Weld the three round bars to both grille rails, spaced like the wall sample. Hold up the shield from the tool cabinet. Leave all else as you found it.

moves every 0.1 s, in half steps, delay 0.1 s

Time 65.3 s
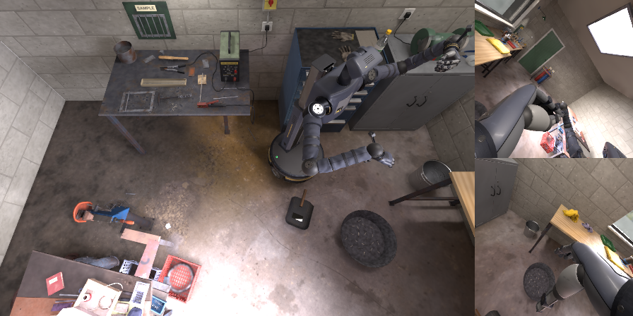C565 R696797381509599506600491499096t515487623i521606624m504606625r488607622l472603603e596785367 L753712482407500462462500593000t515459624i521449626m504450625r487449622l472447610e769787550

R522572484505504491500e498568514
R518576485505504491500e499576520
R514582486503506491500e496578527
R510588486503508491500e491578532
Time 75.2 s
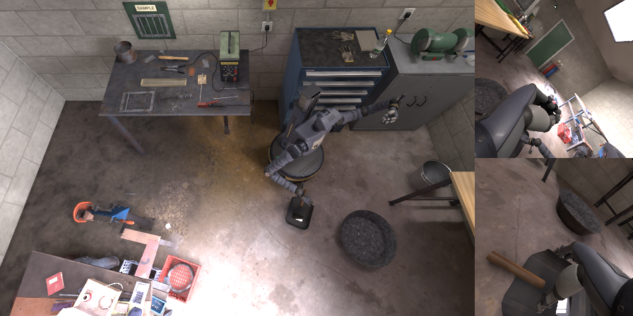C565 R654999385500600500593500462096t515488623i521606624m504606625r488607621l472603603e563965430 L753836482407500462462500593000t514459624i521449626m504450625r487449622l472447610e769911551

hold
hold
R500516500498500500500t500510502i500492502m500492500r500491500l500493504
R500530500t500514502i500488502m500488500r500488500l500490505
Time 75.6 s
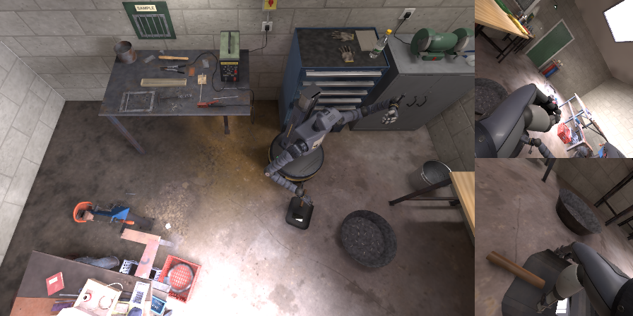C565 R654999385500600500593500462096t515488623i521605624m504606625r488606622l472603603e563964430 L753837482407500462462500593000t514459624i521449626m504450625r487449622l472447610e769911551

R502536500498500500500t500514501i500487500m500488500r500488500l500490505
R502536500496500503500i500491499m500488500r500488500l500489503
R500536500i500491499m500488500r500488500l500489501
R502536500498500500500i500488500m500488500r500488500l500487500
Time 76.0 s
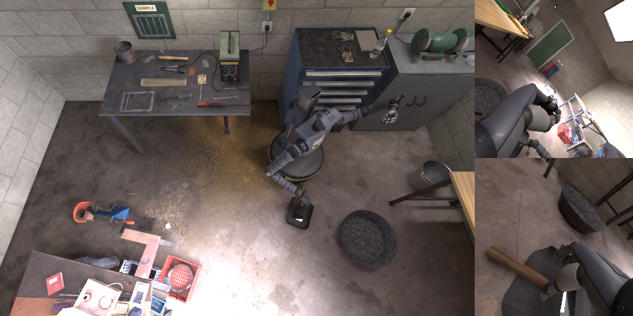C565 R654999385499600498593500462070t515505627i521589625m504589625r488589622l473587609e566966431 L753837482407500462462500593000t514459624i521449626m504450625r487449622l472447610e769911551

R502536500498500500500t500502498i500487500m500488500r500488500l500496500
R502536500496500501500t500508499i500495500m500495500r500495500l500496500
R502534500t500511500i500495500m500495500r500495500
R502534500498500500500t500512500
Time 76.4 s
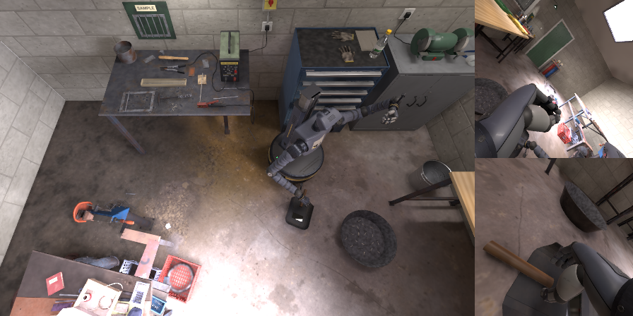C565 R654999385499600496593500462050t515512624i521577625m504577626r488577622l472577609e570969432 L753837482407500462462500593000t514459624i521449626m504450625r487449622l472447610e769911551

R500532500i500494499m500496499
R500530502498500500500t500502500i500499500m500499500
R500528500t500507499i500497500m500498500
R500526500t500501500i500502501m500501500
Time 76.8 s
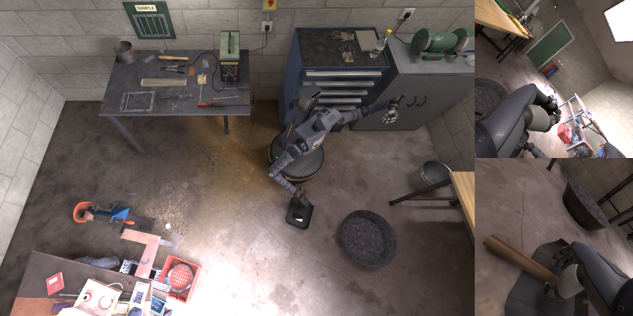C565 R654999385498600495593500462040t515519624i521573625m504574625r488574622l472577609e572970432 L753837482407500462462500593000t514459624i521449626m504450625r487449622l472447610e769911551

R500524500
R500522500m500501500
R500522498
R500520500
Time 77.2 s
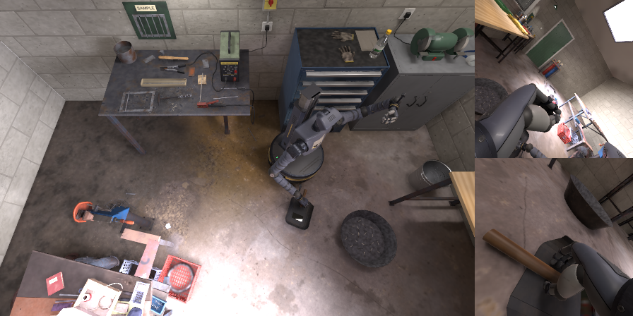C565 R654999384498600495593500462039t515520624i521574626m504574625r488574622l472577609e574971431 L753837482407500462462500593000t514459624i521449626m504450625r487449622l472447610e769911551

R500512502
hold
hold
Rt500504500i500494500m500496500r500496500l500496500
Rt500505500m500495500r500495500l500495500
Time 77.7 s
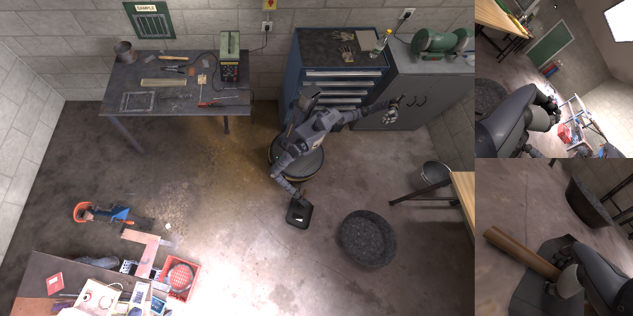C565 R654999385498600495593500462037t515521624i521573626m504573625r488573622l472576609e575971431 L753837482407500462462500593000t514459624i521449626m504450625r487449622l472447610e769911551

Rt500505500i500493500m500495500r500495500l500495500
Rt500504500i500493500m500495500r500495500l500495500
Rt500504500i500493500m500495500r500495500l500495500
Rt500504500i500499499m500495500r500495500l500495500
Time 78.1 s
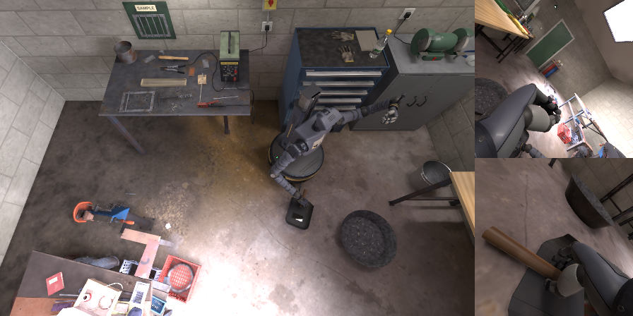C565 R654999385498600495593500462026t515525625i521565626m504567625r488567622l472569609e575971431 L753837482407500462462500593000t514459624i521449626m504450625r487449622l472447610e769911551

Rt500499500m500495500r500498500l500495500
Rt500509498i500492498m500499499l500493500
Rt502524492i500484496m500495497r500496499
Rt504537485i499479493m500492496r500495498
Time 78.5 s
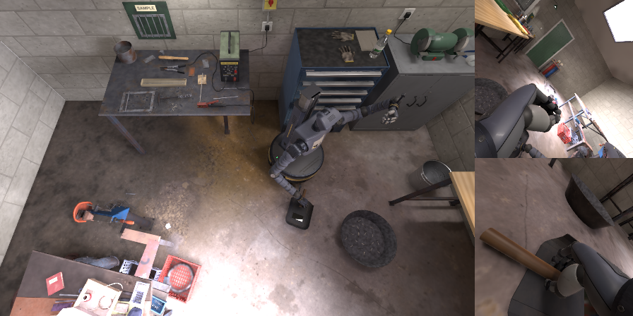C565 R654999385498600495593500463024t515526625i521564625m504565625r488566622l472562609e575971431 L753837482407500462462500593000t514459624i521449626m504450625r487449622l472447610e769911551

Rt505539482i499477491m500490496r500494498
Rt505538483 Li500502499
Rl501499500
Lt501497499
Rl500499500
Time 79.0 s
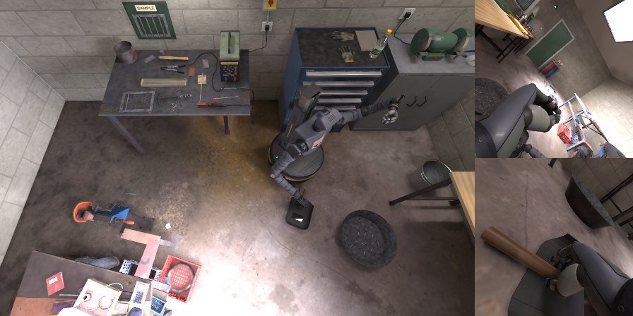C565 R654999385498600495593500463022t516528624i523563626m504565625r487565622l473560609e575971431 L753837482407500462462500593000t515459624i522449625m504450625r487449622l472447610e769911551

Rt503529489i498482494m501492497r501496499l500498500
Rt501510497i499494498m500497499r500498500l500499500
Rt500499500i500501500m500501500r500501500l500501500 Li499503499
R500500500t500498500i500502500m500502500r500502500l500503500
Rt500498500i501503500m500503500r500504500l501503500
Rt500497500i500504500m500504500r500504500l500505500
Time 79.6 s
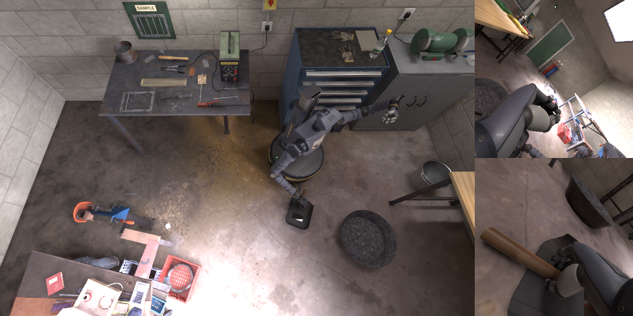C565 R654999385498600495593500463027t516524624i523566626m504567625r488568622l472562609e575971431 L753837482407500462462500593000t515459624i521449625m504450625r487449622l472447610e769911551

Ri499505500l500509500
Rt500499500i499503500l500509500
Rt500501500
R500498500i499500499
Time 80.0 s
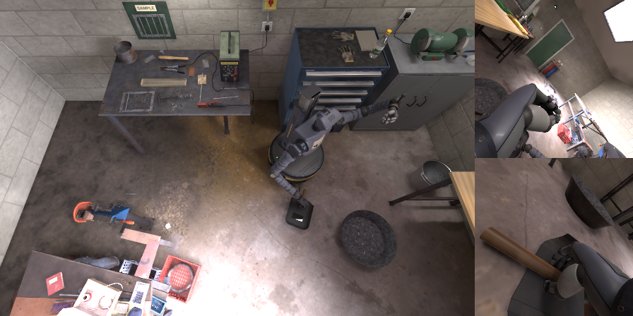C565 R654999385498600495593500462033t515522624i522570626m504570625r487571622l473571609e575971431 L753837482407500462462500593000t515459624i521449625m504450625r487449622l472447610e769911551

R500496500t500505500i499494499m500496500r500495500l500496500
R500496500t500505500i499494500m500495500r500494500
Rt499505500i500496500r500494500l500495500
Rt499499500i500501500m500495500l500495500
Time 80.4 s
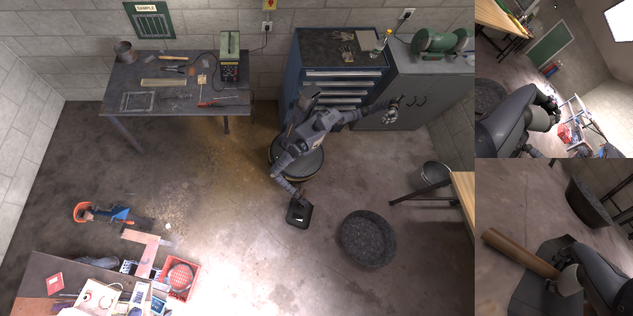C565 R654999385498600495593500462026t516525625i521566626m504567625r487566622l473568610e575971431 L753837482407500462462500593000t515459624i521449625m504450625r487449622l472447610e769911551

Rt500508498i500496499m500498499l500495500
Rt502524493i499488497m500495498r500496498
Rt504537485i499482494m500492497r500494498
Rt504539483i499480493m501490496r501493498
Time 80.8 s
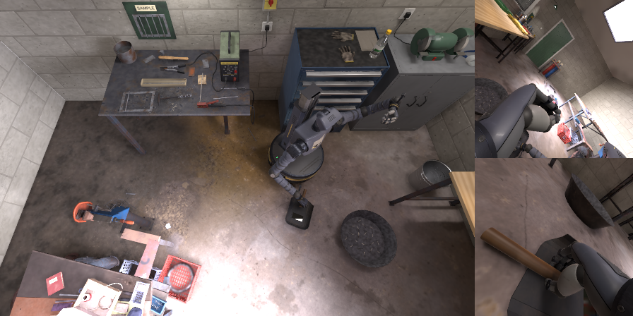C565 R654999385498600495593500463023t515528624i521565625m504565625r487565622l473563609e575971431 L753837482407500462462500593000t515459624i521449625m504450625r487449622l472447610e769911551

Ri499479492m501489496l500498500
Ri500478492
Ri500478492
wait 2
R500490498508502499500 L500510486500498500500t501500499i501500500m500498500r500497500l500497500
